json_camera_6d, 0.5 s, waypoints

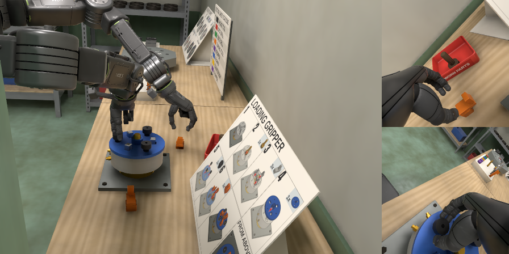R -197 19 1017, -1 96 27, -29 -26 92, 30, tips 11 18 104, 20 61 105, 5 60 105, -8 34 52, -18 33 46. L -30 -1 1192, -7 90 43, -100 -7 -2, 32, tips 13 -17 104, 20 -61 105, 6 -62 105, -8 -34 56, -18 -33 50. Base. Camera 1447, 7 -90 -43
{"right": {"position": [-0.197, 0.019, 1.017], "rotation": [-0.957, 0.067, -0.283, -0.290, -0.257, 0.922], "gripper": 0.030, "thumb": [0.011, 0.018, 0.104], "index": [0.020, 0.061, 0.105], "middle": [0.005, 0.060, 0.105], "ring": [-0.008, 0.034, 0.052], "little": [-0.018, 0.033, 0.046]}, "left": {"position": [-0.030, -0.001, 1.192], "rotation": [-0.015, 0.433, -0.901, -0.998, -0.068, -0.016], "gripper": 0.032, "thumb": [0.013, -0.017, 0.104], "index": [0.020, -0.061, 0.105], "middle": [0.006, -0.062, 0.105], "ring": [-0.008, -0.034, 0.056], "little": [-0.018, -0.033, 0.050]}, "base": [0.000, 0.000, 0.000]}

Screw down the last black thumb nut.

{"right": {"position": [-0.197, 0.019, 1.018], "rotation": [-0.868, 0.157, -0.471, -0.496, -0.242, 0.834], "gripper": 0.008, "thumb": [0.013, 0.031, 0.102], "index": [0.019, 0.054, 0.105], "middle": [0.005, 0.055, 0.103], "ring": [-0.008, 0.034, 0.052], "little": [-0.018, 0.033, 0.048]}, "left": {"position": [-0.031, -0.002, 1.193], "rotation": [-0.014, 0.434, -0.901, -0.998, -0.068, -0.017], "gripper": 0.032, "thumb": [0.013, -0.017, 0.104], "index": [0.020, -0.061, 0.105], "middle": [0.005, -0.062, 0.105], "ring": [-0.008, -0.033, 0.055], "little": [-0.018, -0.033, 0.049]}, "base": [0.000, 0.000, 0.000]}
